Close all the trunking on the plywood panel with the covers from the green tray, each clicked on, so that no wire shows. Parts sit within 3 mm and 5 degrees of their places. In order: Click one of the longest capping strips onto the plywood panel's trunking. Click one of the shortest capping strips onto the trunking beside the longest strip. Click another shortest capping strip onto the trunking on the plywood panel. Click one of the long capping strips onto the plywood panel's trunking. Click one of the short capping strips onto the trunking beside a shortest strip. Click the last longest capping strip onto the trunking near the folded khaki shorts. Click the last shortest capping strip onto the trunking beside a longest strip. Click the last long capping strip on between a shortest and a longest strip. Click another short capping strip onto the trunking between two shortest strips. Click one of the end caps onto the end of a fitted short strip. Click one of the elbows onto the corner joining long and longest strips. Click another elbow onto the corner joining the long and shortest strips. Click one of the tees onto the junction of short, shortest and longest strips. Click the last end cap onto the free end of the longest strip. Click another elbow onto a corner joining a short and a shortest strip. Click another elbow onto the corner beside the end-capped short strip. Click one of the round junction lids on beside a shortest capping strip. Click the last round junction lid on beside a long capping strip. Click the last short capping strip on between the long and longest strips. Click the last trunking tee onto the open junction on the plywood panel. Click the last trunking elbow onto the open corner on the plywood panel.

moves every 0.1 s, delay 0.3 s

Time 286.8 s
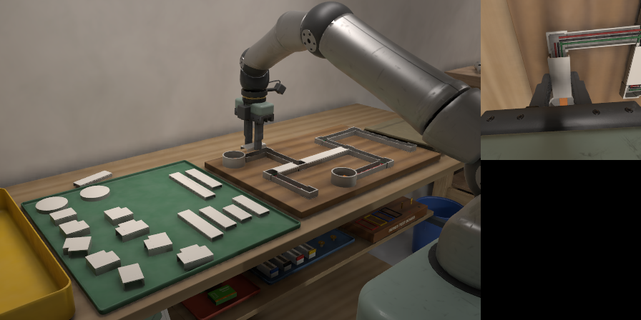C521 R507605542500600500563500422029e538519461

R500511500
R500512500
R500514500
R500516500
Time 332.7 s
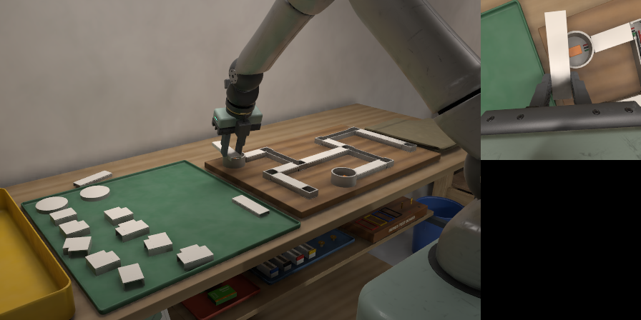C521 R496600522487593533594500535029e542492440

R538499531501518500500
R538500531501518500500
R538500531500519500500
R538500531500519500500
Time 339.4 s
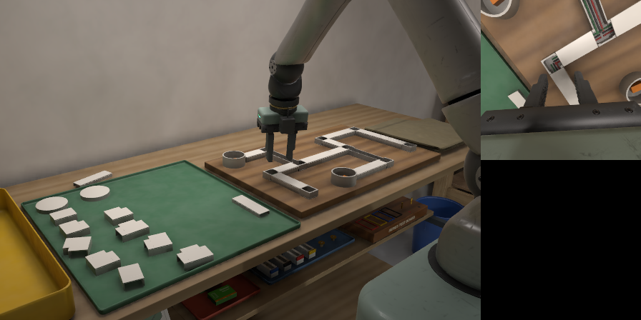C521 R519600501497600508595500530040e553483436

R474511460496483498500
R479515465497485498500
R487518477498490499500
R493516490
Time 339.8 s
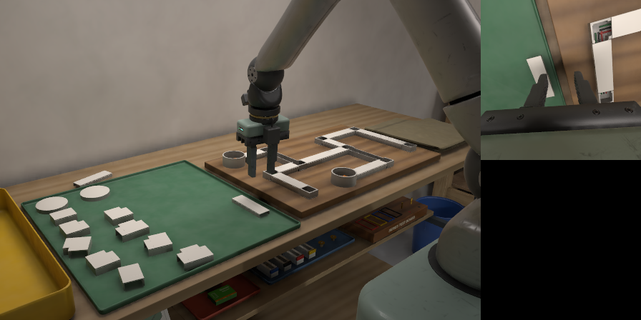C521 R507603483499600502584500555040e550482431

R498509497499499500500
hold
hold
hold
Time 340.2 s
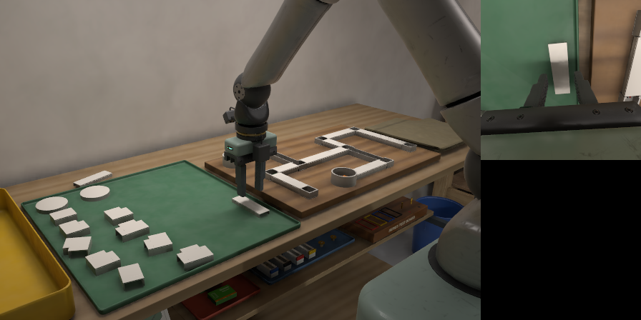C521 R504609476500600500578500562040e546484432

R500510500
R500519500
R500517500
R500510499
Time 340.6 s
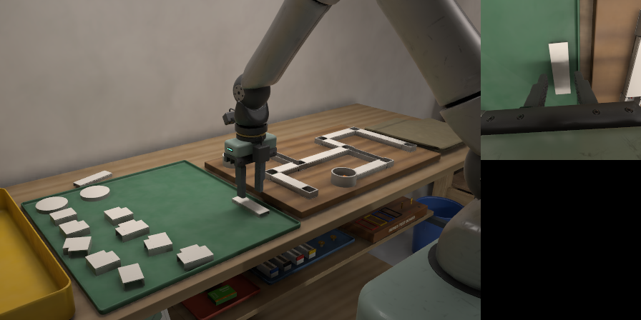C521 R504611476500600500578500562040e546485433

R499504499
R498502498
R498501498
R498501498
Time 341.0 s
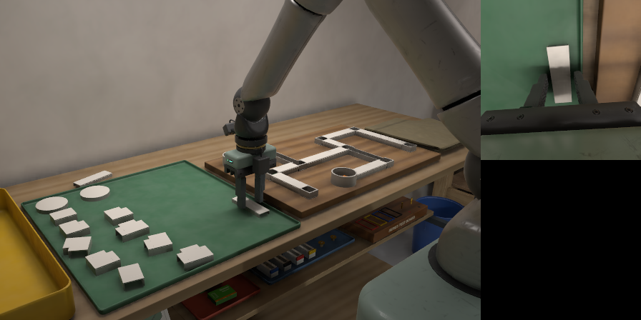C521 R504616476500600500578500562040e543488435

R499503499
R500504500
hold
R500501500
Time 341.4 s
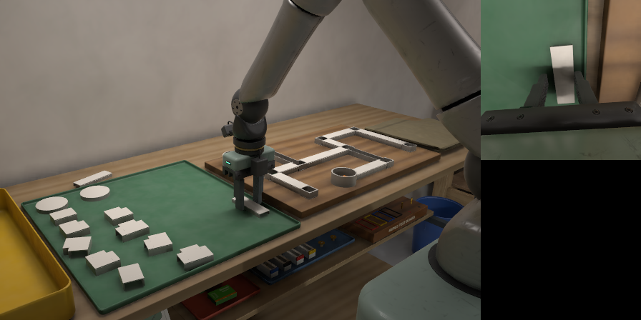C521 R503617475500600500578500562040e543488435

R500500500500500500480
hold
hold
hold
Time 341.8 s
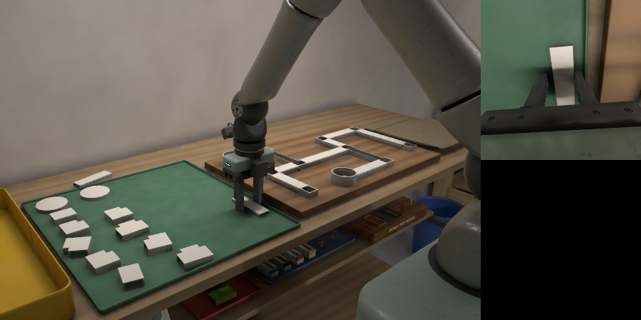C521 R503618475500600500578500562038e542488435

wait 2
R500489501
R501477504
R506469514
R511468527
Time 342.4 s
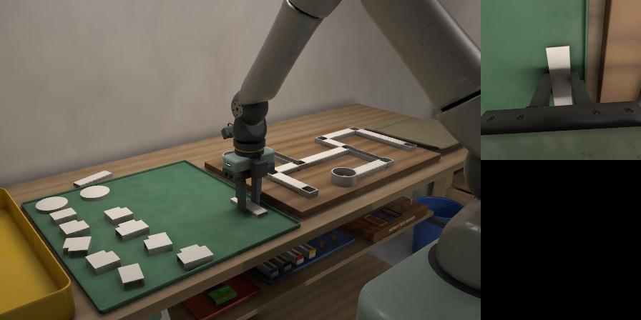C521 R503616476500600500578500562029e543488434

R515474538
R517484544
R518491548
R519495548
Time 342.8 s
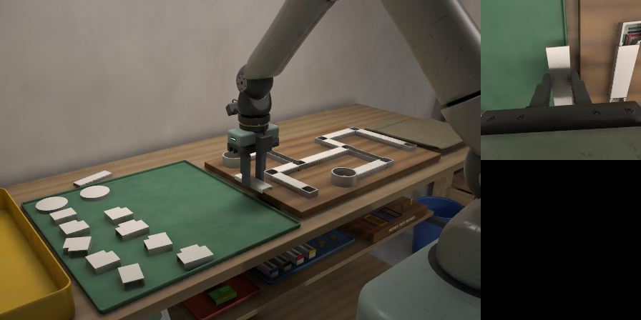C521 R507603486500600500578500562029e550484435

R519498548
R518501548
R518502548
R519503547
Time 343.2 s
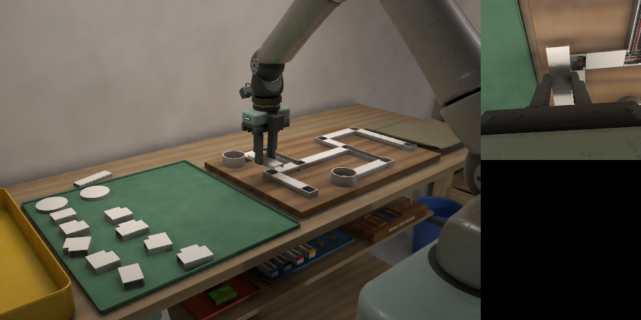C521 R515600507500600499578500562029e553489445

R518504545
R516507541
R511510529
R506511517
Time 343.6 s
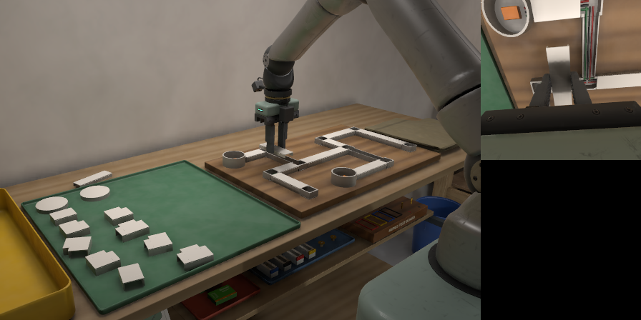C521 R523601528500600499578500562029e556498457

R503506507
R501502502
hold
hold
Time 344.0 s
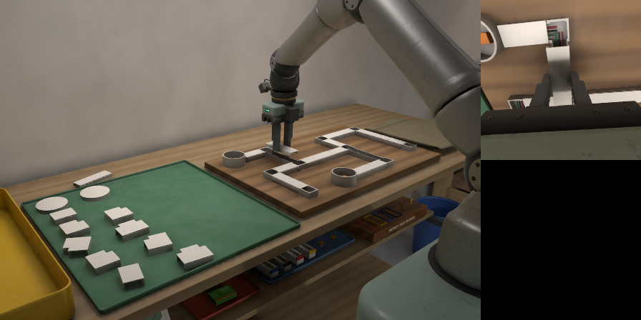C521 R526605537500600499578500562029e557505463

R500506499500499500500
R501511499
R501512499
R500511500
